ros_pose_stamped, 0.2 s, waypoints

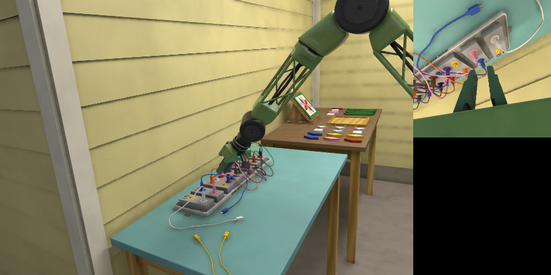R 944 41 961, 60 2 -80, 21 96 18, 22. Base. Camera 357 969 1400, 55 -80 -26, -83 -55 -8
pose: {position: {x: 0.9441, y: 0.0406, z: 0.9606}, orientation: {x: 0.131, y: 0.940, z: 0.052, w: 0.311}}
gripper: {position: 0.0217}
base: {forward: 0.0000, left: 0.0000, turn_left: 0.000}

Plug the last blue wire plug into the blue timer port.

pose: {position: {x: 0.9402, y: 0.0414, z: 0.9594}, orientation: {x: 0.162, y: 0.941, z: 0.057, w: 0.290}}
base: {forward: 0.0001, left: -0.0001, turn_left: 0.000}
